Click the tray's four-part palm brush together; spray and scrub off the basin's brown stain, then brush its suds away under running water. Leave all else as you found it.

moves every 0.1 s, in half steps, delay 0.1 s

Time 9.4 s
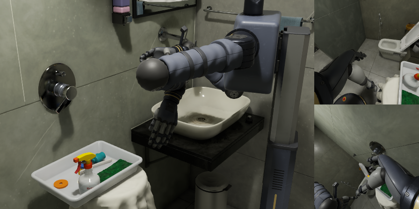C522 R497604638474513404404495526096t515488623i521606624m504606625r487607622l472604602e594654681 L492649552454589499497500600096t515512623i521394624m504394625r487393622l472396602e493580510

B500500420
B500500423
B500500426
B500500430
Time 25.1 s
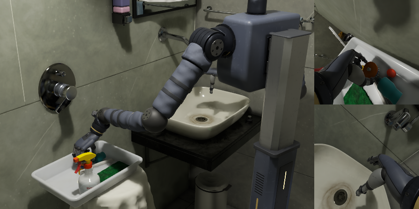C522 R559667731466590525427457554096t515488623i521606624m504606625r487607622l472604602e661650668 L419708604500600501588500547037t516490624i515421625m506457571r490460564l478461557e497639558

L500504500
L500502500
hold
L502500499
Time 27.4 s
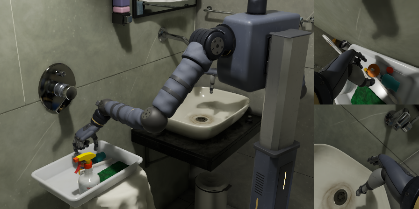C522 R559667731466590525427457554096t515488623i521606624m504606625r487607622l472604602e661650668 L422696606502600508596496527043t516494624i515414625m506457574r490460566l478461559e496634547

L519494519519554496500
L517492520519554496500
L517494520519554496500
L517494520519554496500
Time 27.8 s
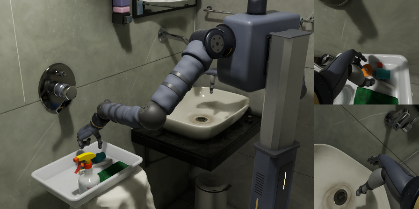C522 R559667731466590525427457554096t515488623i521606624m504606625r487607622l472604602e661650668 L426695610509598518599493492043t516494624i515414625m506457574r490460566l478461559e494625537

L517494517519552496500
L513494515518544497500
L508496511513534498500
L506496508509524499500
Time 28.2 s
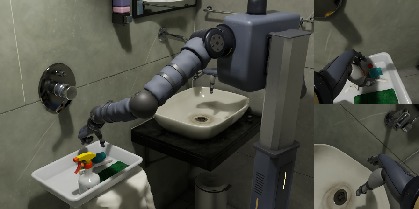C522 R559667731466590526427457554096t515488623i521606624m504606625r487607622l472604602e661650668 L430693615521594526587495450043t516494624i515414625m506457574r490460566l478461559e487613534

L505498506506514498500e496498505
L502498503504506499500
hold
hold
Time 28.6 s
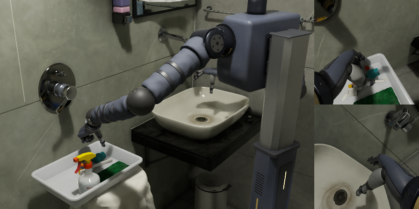C522 R559667731466590525427457554096t515488623i521606624m504606625r487607622l472604602e661650668 L431693617525593528580497440043t516494624i515414625m506457574r490460566l478461559e486612535

hold
L506522498489500505500
L508540497483500510500t500497500i500502500
L504540499487500509500t500495500i500505500
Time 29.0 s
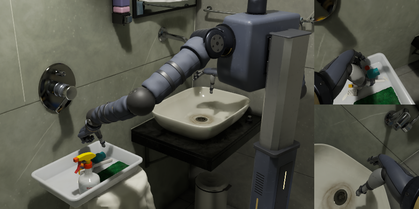C522 R559667731466590525427457554096t515488623i521606624m504606625r487607622l472604602e661650667 L432694616523594525580496440043t516494624i515414625m506457574r490460566l478461559e485612535

L500532503t500497500i500503500
L497528502t500498500i500503500
L497524502t500493500i500507500m500500498r500500499l501500499
L498524501t500496500i500503500m500500501r500500501l501500500
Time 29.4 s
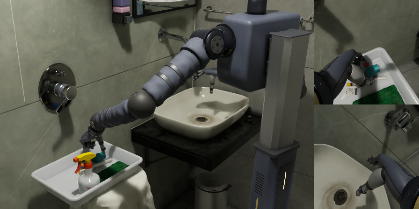C522 R559667731466590525427457554096t515488623i521606624m504606625r487607622l472604602e661650667 L432702616520596520580496440038t515490624i515418625m506457574r490460566l478461559e486617538

L498524501t500501500m500500501r500500501
L498528501t500497500i500504500m500500501r499500500
L498526501t500499500i500501500
L500524500i500499500
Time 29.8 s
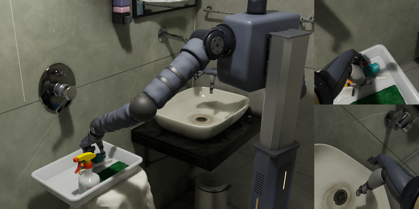C522 R559667731466590525427457554096t515488623i521606624m504606625r487607622l472604602e661650667 L431708616520596520580496440032t515487624i515422625m506457574r490460566l479461559e487621541

L500518500
L500512500i500499500
L500506500
hold
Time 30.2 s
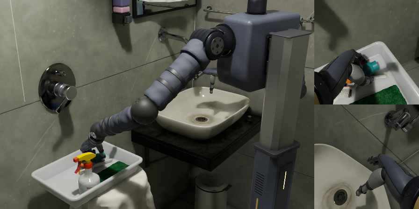C522 R559667731466590525427457554096t515488623i521606624m504606625r487607622l472604602e661650667 L431712617520596520580496440031t515485624i515422625m506457574r490460566l479461559e488624543

hold
L500500500
hold
Lt500496500i500504500
hold
Lt500491499i500508499m500500498r500500498l500500499
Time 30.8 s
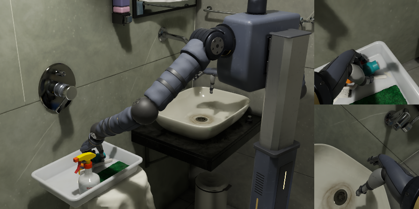C522 R559667731466590525427457554096t515488623i521606624m504606625r487607622l472604602e661650667 L431712617520596520580496440028t515483624i515424625m506457574r490460566l479461559e488624543

Lt500499500i500502500m500499500r501500500l500500501
Lt500494499i500506499m500500499l500500499
Lt500489498i501512498m500500497r500500497l500500498
Lt501486497i502514497l501500497
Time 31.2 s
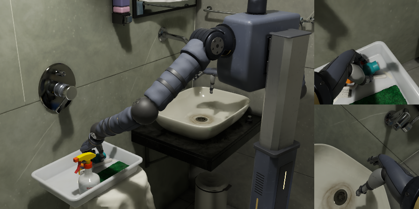C522 R559667731466590525427457554096t515488623i521606624m504606625r487607622l472604602e661650667 L431712617520596520580496440024t515481624i515426625m506456573r490460565l479461559e488624543

Lt501487498m500500497l501499497
Lt501486497i501514497m500500497r500500497
Lm500500497l500499498
Lm500500497r500500497l500500498
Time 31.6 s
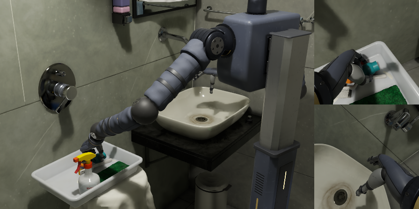C522 R559667731466590525427457554096t515488623i521606624m504606625r487607622l472604602e661650667 L431712617520596520580496440023t515480624i515427625m506456569r490460561l479460555e488624543

hold
Lm500500497r500499497l500499498
hold
L500498500
L500484500m500499498r500499499l500499499
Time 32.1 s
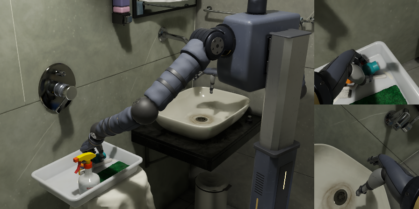C522 R559667731466590525427457554096t515488623i521606624m504606625r487607622l472604602e661650667 L431712617520596520580496440023t515480624i515427625m506456565r490459558l478459553e488624543

L500466500498500501500
L497454500492500506500
L498452501483498510500r499499499
L500456500473498517500
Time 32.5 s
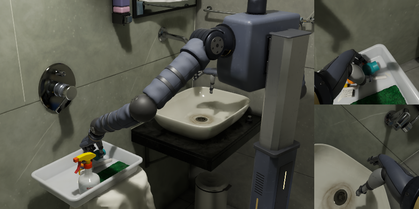C522 R559667731466590525427457554096t515488623i521606624m504606625r487607622l472604602e661650667 L431706616518597517580496440024t515480624i515427625m506455563r490458556l478458551e487620540

L497462500465496523500
L493464498456494527500
L493462498448494533500
L492462496443494537500
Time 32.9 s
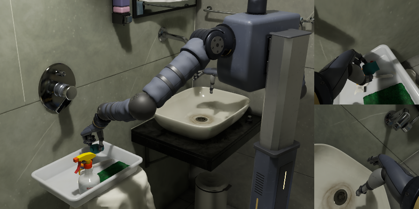C522 R559667731466590525427457554096t515488623i521606624m504606625r487607622l472604602e661650667 L430698615503600492583493444024t515480624i515427625m506455563r490458556l478458551e487619540

L491466494441494538500
L488474494439496539500
L490482493438496538500
L487490489438494538500
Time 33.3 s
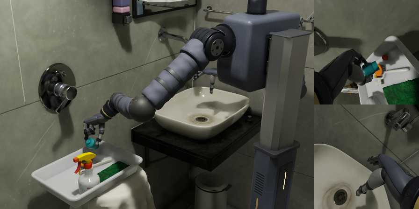C522 R559667731466590526427457554096t515488623i521606624m504606625r487607622l472604602e661650667 L427690612481588456586494450024t515480624i515427625m506455563r490458556l478458551e486626550

L485498486440494536500
L486502488444496536500
L487502489452496530500
L491502491465498520500
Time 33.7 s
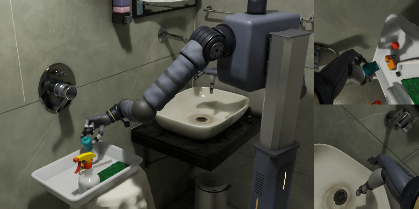C522 R559667731466590525427457554096t515488623i521606624m504606625r487607622l472604602e661650667 L423687608463547420590498456024t515480624i515427625m506455563r490458556l478458551e487633565

L492502493478498514500
L496502495489500508500
L499502498495500504500
hold
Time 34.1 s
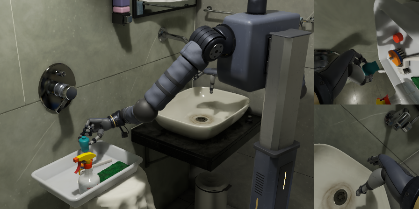C522 R559667731466590525427457554096t515488623i521606624m504606625r487607622l472604602e661650667 L421687606460528413591500458024t515480624i515427625m506455563r490458556l478458551e488635572

L500500500
hold
hold
L500508500
L500518500
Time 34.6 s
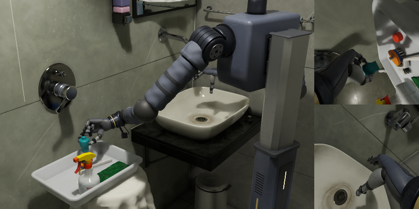C522 R559667731466590525427457554096t515488623i521606624m504606625r487607622l472604602e661650667 L421687606460526412591500458024t515480624i515427625m506455563r490458556l478458551e488636572

L500530500499500498500
L497536500
L499540498
L499538498
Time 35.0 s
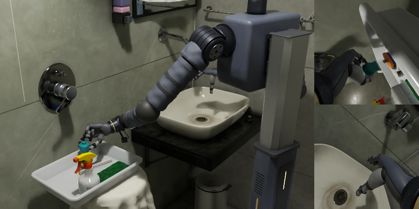C522 R559667731466590525427457554096t515488623i521606624m504606625r487607622l472604602e661650667 L421694606460526412591499458024t515480624i515427625m506455563r490458556l478458551e490637575

L500530500
L500522500
L501518502
L500512500
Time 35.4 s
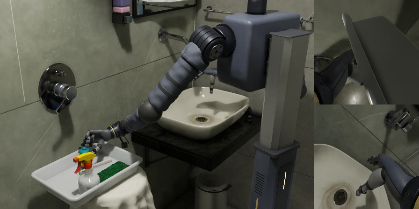C522 R559667731466590525427457554096t515488623i521606624m504606625r487607622l472604602e661650667 L421700606460526412591499458024t515480624i515427625m506455563r490458556l478458551e492640579

L500508500
L500506500
hold
hold
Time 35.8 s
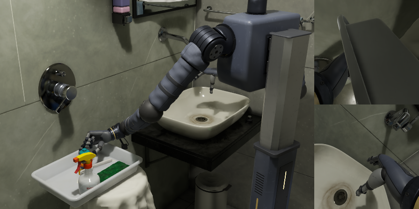C522 R559667731466590525427457554096t515488623i521606624m504606625r487607622l472604602e661650667 L421702606460526412591500458024t515480624i514427625m506455563r490458556l478458551e493640581

L500502500500500497500
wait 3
Lt501488498i502512498r500499500
Lt501492499i502508499
Lt500497500i500503500r500500499
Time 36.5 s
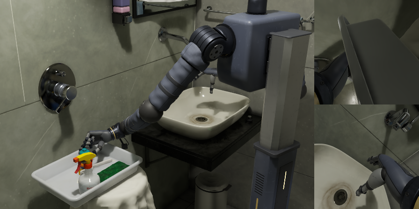C522 R559667731466590525427457554096t515488623i521606624m504606625r487607622l472604602e661650667 L421702606460527412591499458024t514480624i514427625m506455563r490457556l478458551e493640581

Lt500501500i500499500r500501500
Lt500502500i500498500
Lt500503500i500497500
hold
Li500498500m500500501
Lt501501500m500501505r500502503l500500503
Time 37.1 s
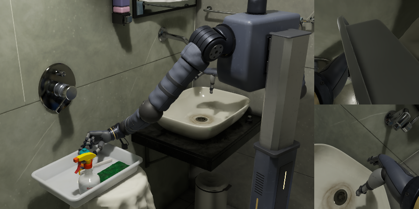C522 R559667731466590525427457554096t515488623i521606624m504606625r487607622l472604602e661650667 L421702606460527412591498458029t514484624i514423625m506455563r490458556l478458551e493640581

Li501499500m500500506r500501506l501502505
Li501499500m500500506r500501505l501503504
Lt500503500i500496500m500500506l501502504
Li500497500m500501505r500500502
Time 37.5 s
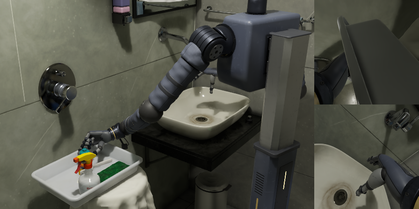C522 R559667731466590525427457554096t515488623i521606624m504606625r487607622l472604602e661650667 L421702606460527412591498458030t515484624i515422625m506456569r490460561l479460556e493640581

Lt500503500r500500502
Lr500500502l500500502
L502498503i500499500r500500502
L512492526r500500502
L523484548501500502500e500500527
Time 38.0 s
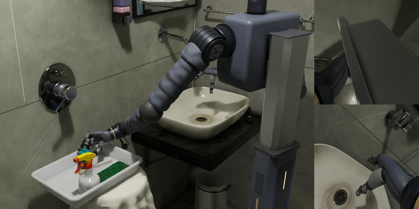C522 R559667731466590525427457554096t515488623i521606624m504606625r487607622l472604602e661650667 L421702606460527412591498458035t515488624i515419625m506457574r490460564l479461559e493640581

L526478556507496502500
L521474549515490504500
L514472532528482507500
L506468518540474511500t500499500i500501500
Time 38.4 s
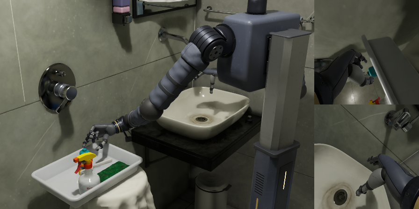C522 R559667731466590525427457554096t515488623i521606624m504606625r487607622l472604602e661650667 L426698617463531413592502461035t515488624i515419625m506457574r490460566l478461559e493640586

L501466509548468512500
L499466506551466512500t500498500
L499470506549466513500t500499500
L501474504549466513500i500502500
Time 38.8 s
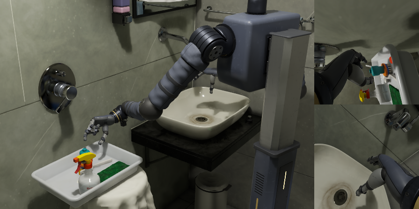C522 R559667731466590525427457554096t515488623i521606624m504606625r487607622l472604602e661650667 L427692620477557421597520486034t515487624i515419625m506457574r490460566l478461559e492640586

L502482503551466512500i500501500
L501488502551466512500
L502496503551466512500t500499500
L504502502549466513500i500501500
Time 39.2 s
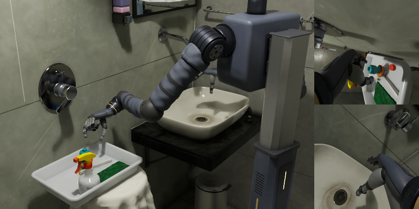C522 R559667731466590525427457554096t515488623i521606624m504606625r487607622l472604602e661650667 L427688622488582444594528521033t515486624i515421625m506457574r490460566l478461559e494641583

L504506502549466513500t501495500i501505500m500500499l500500499e515512484
L503508500549466513500t501500500i500501500m500500501l501500500
L502510499549468513500t500495500i500504500m500499500
L502516499548470512500t500501500i500499500m500500501
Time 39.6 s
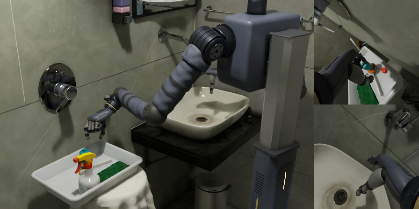C522 R559667731466590525427457554096t515488623i521606624m504606625r487607622l472604602e661650668 L428690623490595471583524550029t515484624i515423625m506457573r490460566l478461559e497644581

L499530498537476510500
L492544496525484507500i500498500
L489550495
L489546495503498500500
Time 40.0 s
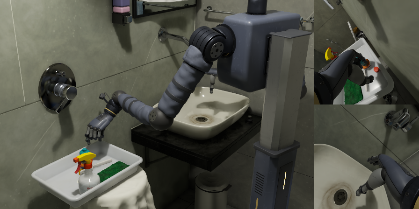C522 R559667731466590525427457554096t515488623i521606624m504606625r487607622l472604602e661650668 L427696624484599501568511572030t515484624i515423625m506457575r490460566l479461559e503647578

L492532499
L494520499
L497508500
L500504500
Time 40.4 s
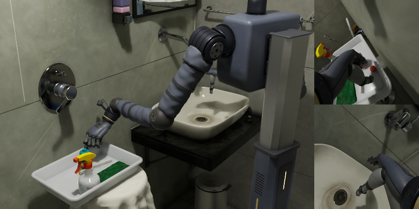C522 R559667731466590525427457554096t515488623i521606624m504606625r487607622l472604602e661650668 L425704623484599502568510573030t515484624i515422625m506457575r490460566l479461559e503647580

L500500500
hold
hold
hold
L498510497
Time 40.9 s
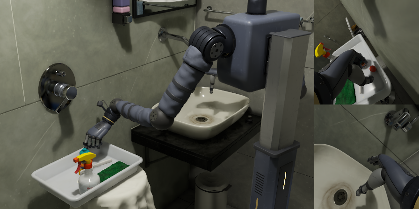C522 R559667731466590525427457554096t515488623i521606624m504606625r487607622l472604602e661650668 L425704623484599502568510573030t515484624i515422625m506457575r490460566l479461559e503647580

L494520495
L491530494501500502500
L490534493
L494530495
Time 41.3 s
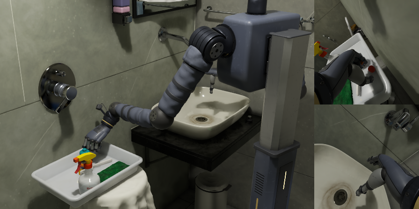C522 R559667731466590525427457554096t515488623i521606624m504606625r487607622l472604602e661650668 L424709622483599502568510573030t515484624i515422625m506457575r490460566l479461559e503647581

L498524497
L499518498
L499514498
L499510498
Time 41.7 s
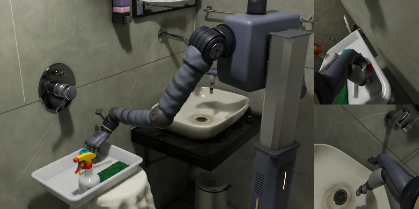C522 R559667731466590525427457554096t515488623i521606624m504606625r487607622l472604602e661650668 L423714622483599502568510573030t515484624i515422625m506457575r490460566l479461559e503647583

L499506498
hold
hold
hold
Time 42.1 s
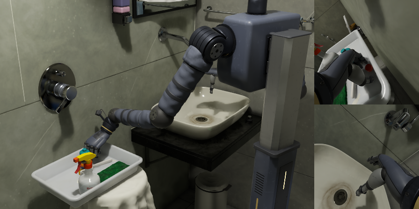C522 R559667731466590525427457554096t515488623i521606624m504606625r487607622l472604602e661650668 L423715622483599502568510573030t515484624i515422625m506457575r490460566l479461559e503647583

hold
L500502500t500498500i500501500
Lt500494500i500505500m500500499r500500499l500500499
Lt501489499i501510499m500500497r500500497l500500497
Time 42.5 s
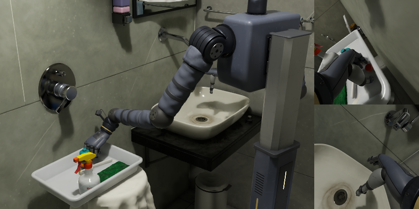C522 R559667731466590525427457554096t515488623i521606624m504606625r487607622l472604602e661650668 L423715622483599502568510573029t515484624i515423625m506457575r490460566l479461559e503647583

Lt500499500i500501500m500500499r500500499l500500499
Lt500502500i500499500m500500501r500500502l500500502
Lt500498500i500503500m500500501r500500502l500500502
Lt500493499i500509499m500500497r500499498l500499498
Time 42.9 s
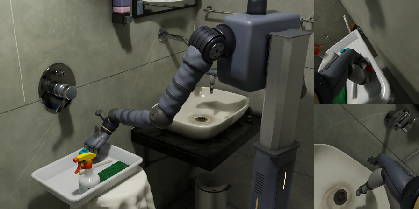C522 R559667731466590525427457554096t515488623i521606624m504606625r487607622l472604602e661650668 L423715622483599502568510573022t515479624i515427625m506457574r490460566l479461559e503647584

Lt501490498i501510498r500500497l501500497
Lt501490498i501509498m500500497r500500497l501500497
Li501507499m500500497r500500497l501500498
Lt500493499m500500497l500500498
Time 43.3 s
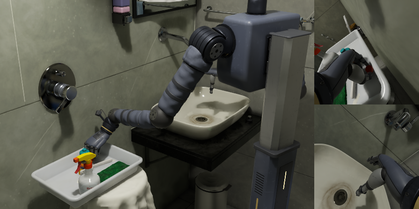C522 R559667731466590525427457554096t515488623i521606624m504606625r487607622l472604602e661650668 L423715622483599502568510573012t516472623i516435624m506457570r490460562l479461556e503647584

Li500508499m500500497r500500497l500500498
Lt500492499m500500497l500500498
Lt501491499i501509498m500500497r500499497l500499498
Lt501490498i502510497l500499498
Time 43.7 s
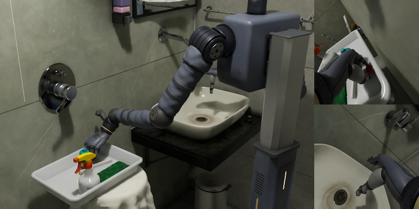C522 R559667731466590525427457554096t515488623i521606624m504606625r487607622l472604602e661650668 L423715622483599502568510573011t515472624i515435625m506457566r490460559l479460553e503647584

Lt501489498i502511497m500499498r500499498
hold
Lm500499499r499499499l500499499
L500498500
L503486500
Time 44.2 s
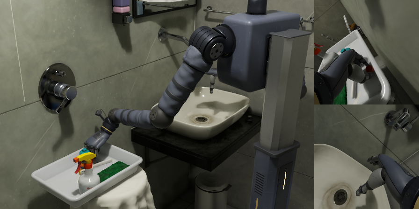C522 R559667731466590525427457554096t515488623i521606624m504606625r487607622l472604602e661650668 L423715622483599502568510573011t515472624i516435625m506456563r490459557l478459552e503647584

L504470502r500499499e497498485
L507446502e496498478
L510428503e497498475
L512416503
